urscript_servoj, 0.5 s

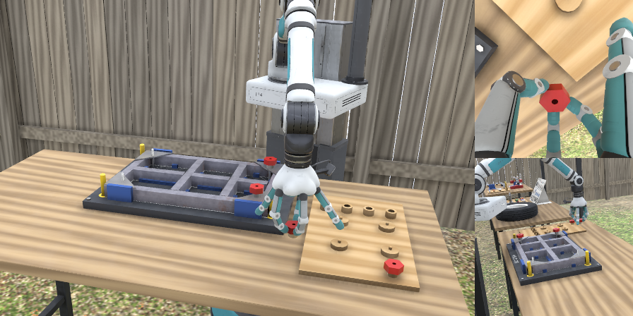R joints -32 53 79 0 47 18, 599 344 74, 1 1 -100, 97 24 1, 32, tips 0 -25 145, 100 -33 140, 14 20 146, -14 19 146, -95 -31 143. Torso joints 796. Base. Camera 1450 798 597, -76 -55 -35, -59 81 2
servoj([-0.5642, 0.9288, 1.3763, 0.0082, 0.8186, 0.3181])
rq_move(203)
set_thumb([0.000, -0.025, 0.145])
set_index([0.100, -0.033, 0.140])
set_middle([0.014, 0.020, 0.146])
set_ring([-0.014, 0.019, 0.146])
set_little([-0.095, -0.031, 0.143])
set_torso([0.796])
set_base([0.000, 0.000, 0.0000])

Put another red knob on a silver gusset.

servoj([-0.3559, 0.7521, 1.6254, 0.0085, 0.7514, -0.5313])
rq_move(228)
set_thumb([0.000, 0.005, 0.125])
set_index([0.100, -0.032, 0.140])
set_middle([-0.002, -0.004, 0.128])
set_ring([0.003, -0.003, 0.129])
set_little([-0.100, -0.033, 0.140])
set_base([0.000, 0.000, 0.0001])
